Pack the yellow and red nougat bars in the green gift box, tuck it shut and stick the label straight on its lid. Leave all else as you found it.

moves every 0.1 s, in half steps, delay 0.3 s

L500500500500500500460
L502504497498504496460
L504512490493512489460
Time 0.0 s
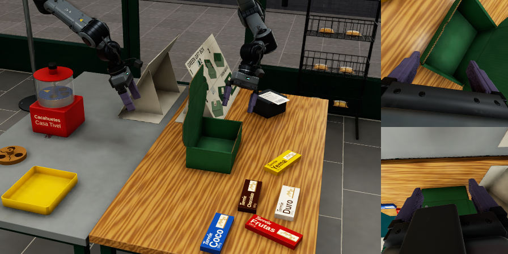C528 R453691663540592495510501599094e370606709 L548695663476587456407467486094e568633769

L504518486489518484500
L506520483485520482460
L507522481485522479470
L506522483485524479500
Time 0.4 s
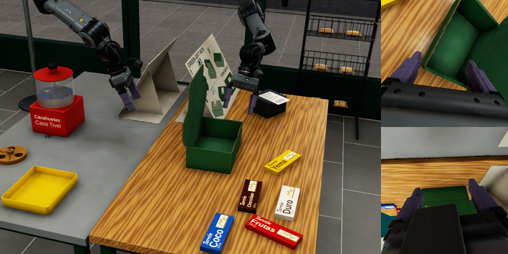C528 R453691663540592495510501599094e370606709 L549697661478586455404472493082e568633769

L505524480484522481500
L505532480484522481500e496502500
L503540483487518483500e495506492
L500550488491512488500e517500484
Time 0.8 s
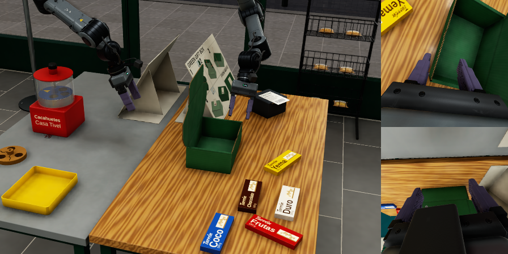C528 R453691663540592495510501599094e370606709 L550702657483584448402487512054e569633770

L500556493e532496475
L502556497e531498472
L501540498e520500479
hold
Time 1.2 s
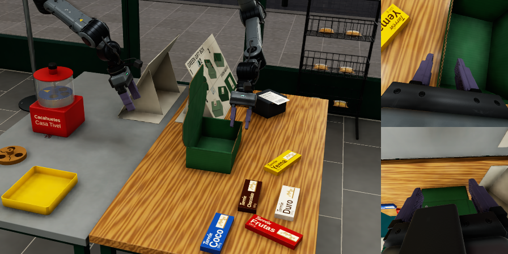C528 R453691663540592495510501599094e370606709 L550712654486581443403500524044e570633768

hold
L499500502500500500460
L500500500500500500460
L500500500500500500460
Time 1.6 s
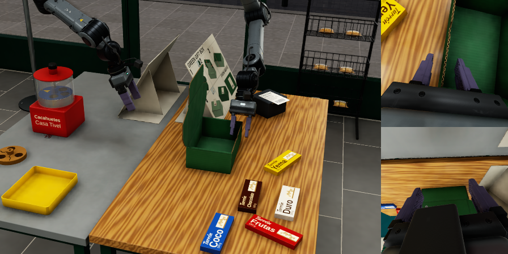C528 R453691663540592495510501600094e370606709 L551718653486581443403500524044e574633763

hold
hold
L498500499500500500465
hold
hold
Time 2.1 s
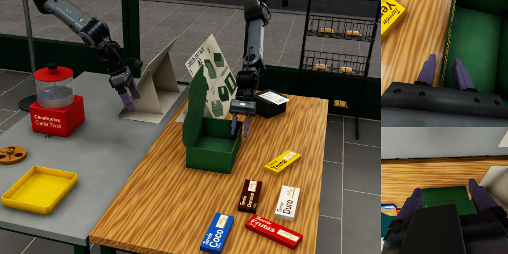C528 R453691663540592495510501599094e370606709 L551718653486581443403500524028e574633763

hold
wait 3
L513500494500510500500
L524500487500520500500
L532500482500524500500
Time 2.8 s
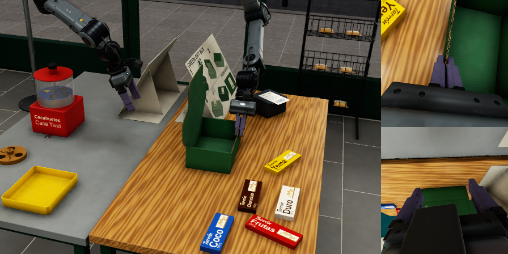C528 R453691663540592495510501599094e370606709 L551718653486581443403500524007e574633763

L529500483500526500500
L526500485500524500500
L523500486500520500500
L514500492
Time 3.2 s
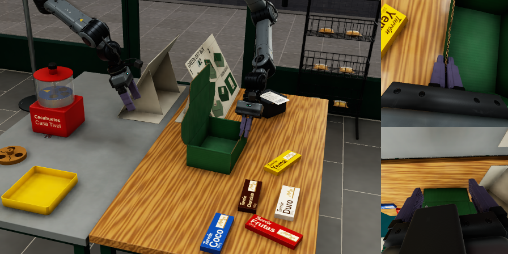C528 R453691663540592495510501599094e370606709 L556718651478581446407500538007e581631758

L505500499500504500523
hold
hold
hold
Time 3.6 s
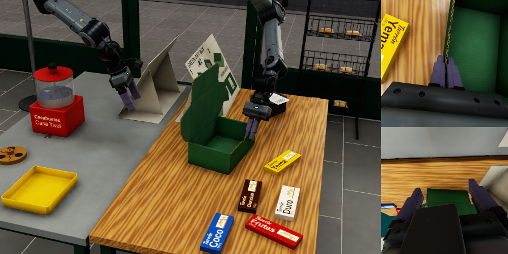C528 R453691663540592495510501599094e370606709 L559718648471581448412500548007e587629752

hold
hold
hold
hold
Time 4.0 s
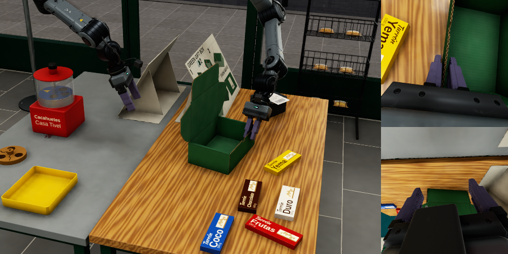C528 R453691663540592495510501599094e370606709 L559718648471581448413500549023e588629752

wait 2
L498462499e507492511
L500422500500500500540e519478519
L508402498500500500540e532466517
L519398493500502500540e539460505
L543414484500508500540e545458488
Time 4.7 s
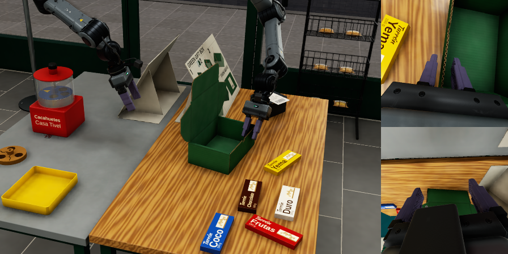C528 R453691663540592495510501600094e370606709 L559715648471581448413500549030e588628753

L568436476499514502531e548458471
L589462470498516503500e546462460
L596488465498516503500e539466449
L594516466499516502500e530476439
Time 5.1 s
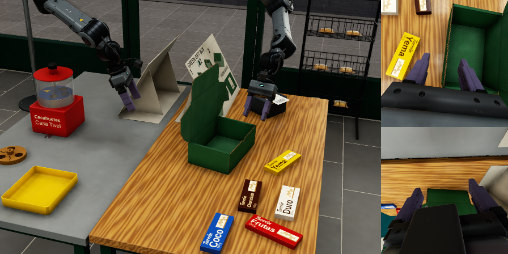C528 R453691663540592495510501599094e370606709 L564694647470581449414501551065e596620754

L586540471497516501500
L566570477497512501500
L544590485500508500500e502502428
L527588491500504500500e501498433
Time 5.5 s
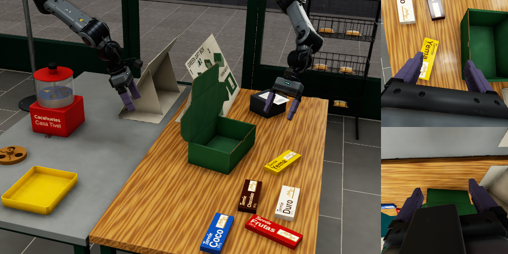C528 R453691663540592495510501599094e369606709 L587692639462579453422500563082e606612740

L520572494498502499500e496500446
L513542498e495502469
L503514502501500498500e498502492
Le500502500
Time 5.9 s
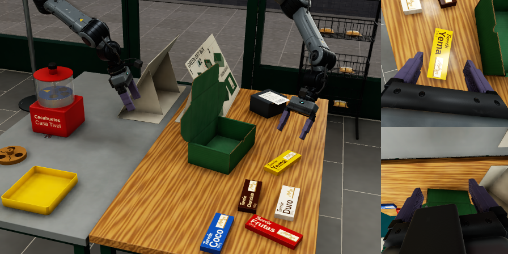C528 R453691663540592495510501599094e369606709 L595708636458578454426499567082e606612728

hold
L498506496
L486528484e490512475
L473550472e478520451
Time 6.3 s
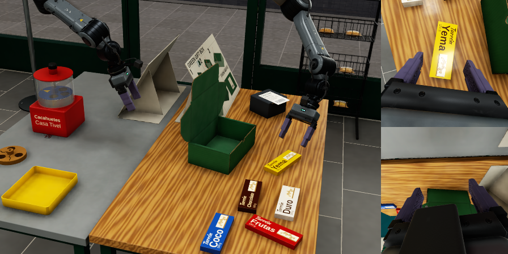C528 R453691663540592495510501599094e370606709 L597714636458579454426500567082e605612724

L468558464e470524442
L470556465e466524441
L476544474e466520451
L484532481e473514464
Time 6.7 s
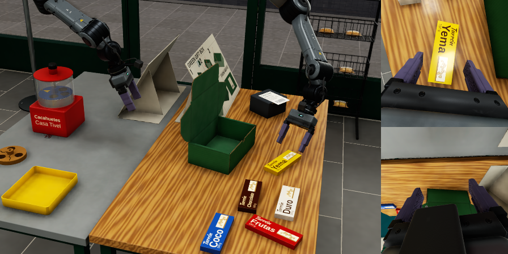C528 R453691663540592495510501599094e370606709 L594720633458579455426500567082e603615718

L492518490e484508481
Le496502495
hold
L502500501500500500460
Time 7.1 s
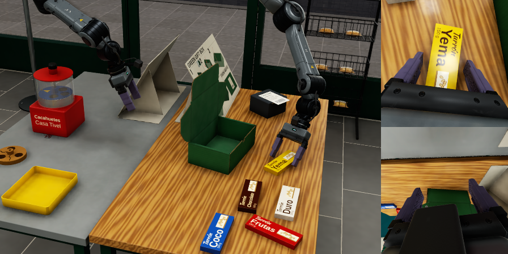C528 R453691663540592495510501599094e370606709 L588730626458579454426500567082e596619707

L500500500500500500460
L500500500500500500460
hold
L500500500500500500460
L500500500500500500460
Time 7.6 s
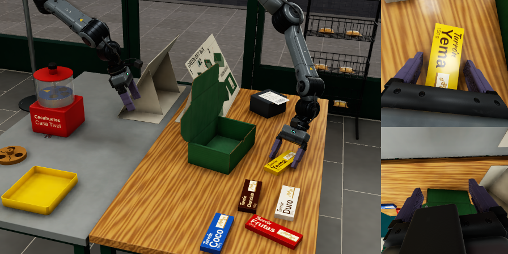C528 R453691663540592495510501599094e370606709 L588731626458579454426500567082e595620706

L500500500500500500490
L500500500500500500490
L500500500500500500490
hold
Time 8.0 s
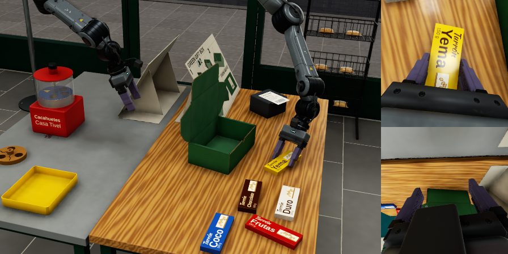C528 R453691663540592495510501599094e370606709 L588730626458579454426500567057e595620706

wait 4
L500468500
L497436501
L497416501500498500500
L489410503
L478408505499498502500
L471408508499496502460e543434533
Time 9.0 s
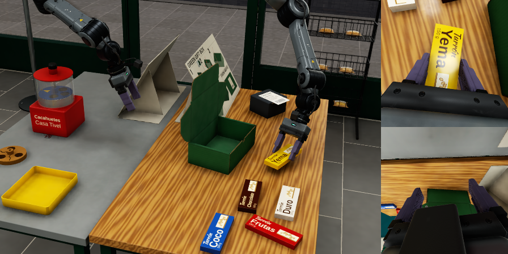C528 R453691663540592495510501600094e370606709 L588719626460579454425500567059e604612713

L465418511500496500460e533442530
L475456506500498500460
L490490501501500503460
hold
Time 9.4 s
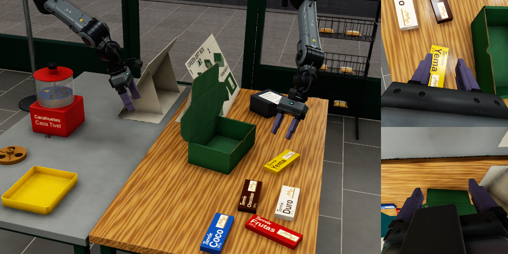C528 R453691663540592495510501600094e370606709 L583701628460579453424501565047e612601719

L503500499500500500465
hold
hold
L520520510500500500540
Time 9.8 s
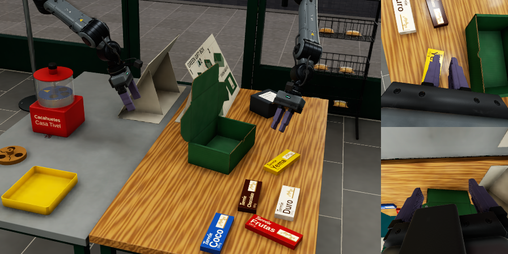C528 R453691663540592495510501599094e369606709 L581698628460579453424500565014e614597721

L540542522500502500540
L551556531500502500540
L557558530500502500540
L548550525500502500540
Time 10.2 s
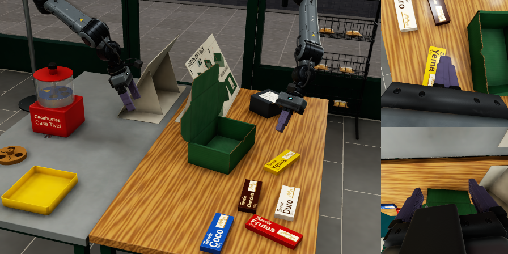C528 R453691663540592495510501599094e369606709 L584701630460579453424500565000e614597721

L537538520500500500540
L520522513500500500540
L507506504500500500534
hold
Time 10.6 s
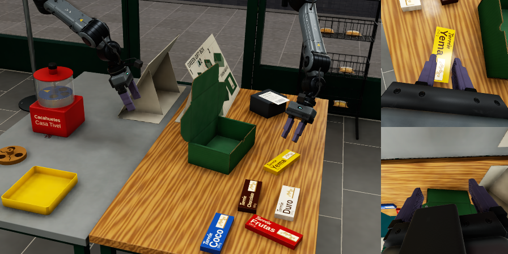C528 R453691663540592495510501599094e369606709 L595712636459579454425500566040e611602721

hold
L486528484
L472554469
L465560462
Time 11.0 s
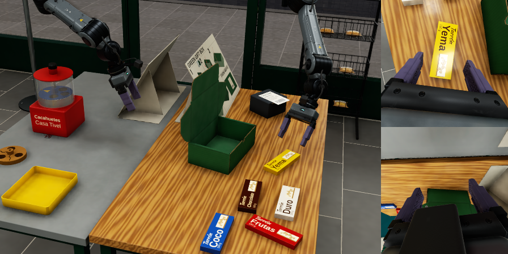C528 R453691663540592495510501599094e369606709 L596714637459579454425500566081e610604721

L470556468
L476546474
L482534480
L490518489
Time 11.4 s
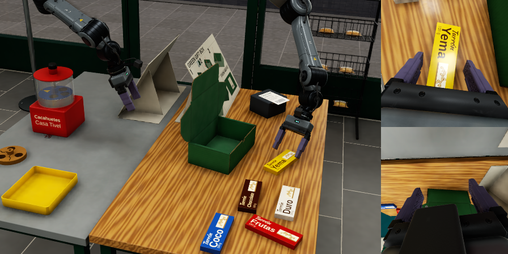C528 R453691663540592495510501599094e369606709 L591725630459578454425499566081e603613715

hold
hold
L502500501500500500460
L502500501500500500460
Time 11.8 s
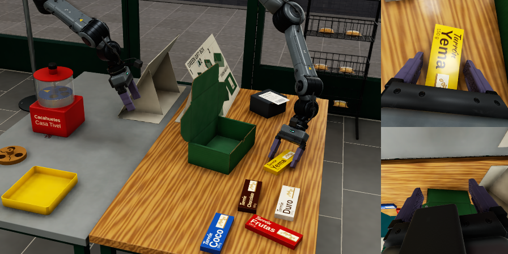C528 R453691663540592495510501599094e369606709 L587730627459579454425500566081e596619708

L500500500500500500460
L500500500
L500500500500500500460
L500500500500500500460
L500500500500500500490
L500500500500500500490
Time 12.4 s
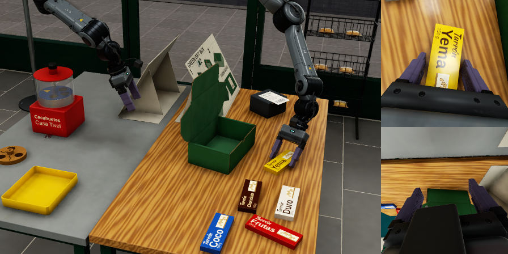C528 R453691663540592495510501599094e369606709 L588731627459579454425500566063e596619708

L500500500500500500490
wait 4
L500468500
L497436501
L497416501500498500500e552448546
L489410503e548444544
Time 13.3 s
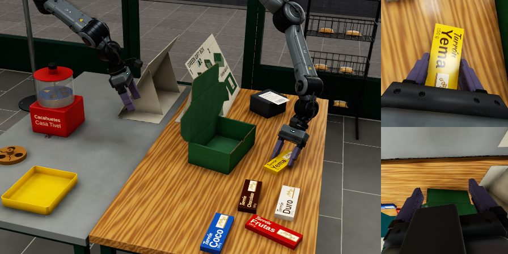C528 R453691663540592495510501599094e369606709 L587730627459579454425499566057e596619708

L480408506500498500500
L473406507
L463410508499496502500
L449420511499494502500e525448527
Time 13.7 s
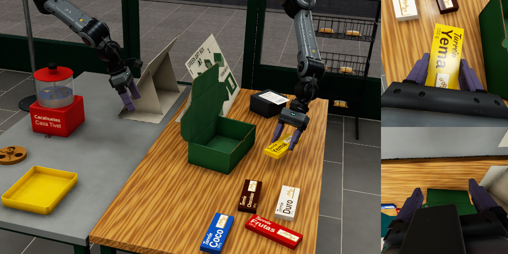C528 R453691663540592495510501600094e370606709 L586711628460579453424500565057e607608717

L430440518499492502500
L418460523500490500500
L410480525500490500500
L408494524499490502500
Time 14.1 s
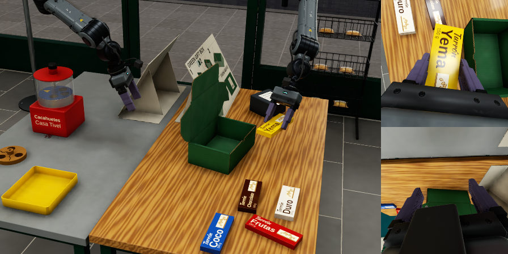C528 R453691663540592495510501600094e370606709 L576693630462579451421500562057e615594723

L407504525499488502500
L407512525499488502500
L415530523500490500500e464572520
L426546521500492500500
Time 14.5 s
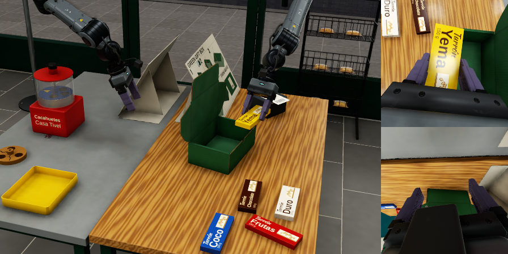C528 R453691663540592495510501600094e370606709 L556689635466579448416500555057e615596727

L440554517500494500500
L460550511500496500500
L482530506
hold
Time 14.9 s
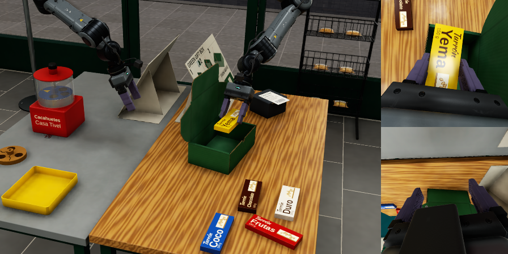C528 R453691663540592495510501600094e370606709 L538697640470579446412500548057e607611731

L503500499
hold
L499504502
L496532502
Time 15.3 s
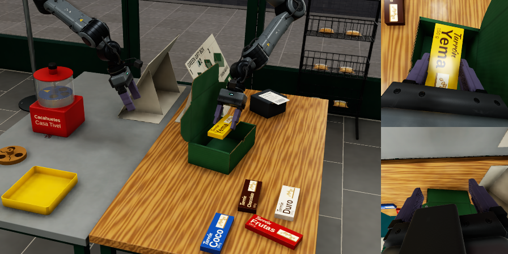C528 R453691663540592495510501600094e370606709 L535703641471579445412500547057e602618733

L494562506
L492580505
L498584503
L500570500e462536500
